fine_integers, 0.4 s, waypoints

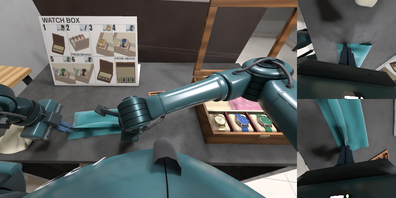R 329 102 23, 35 24 -91, 93 5 37, 2. L 292 311 27, 20 -23 -95, 98 7 19, 2. Base. Head 6 49. Camera 107 8 435, 66 7 -75, 10 -100 0
32892,10188,2316,19978,21986,6384,192,29151,31055,2732,19582,20544,-409,174,0,0,0,997,8513

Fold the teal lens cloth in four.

32879,10178,2213,19968,21980,6378,135,29100,31091,2555,19587,20551,-418,0,2,1,1,1010,8511
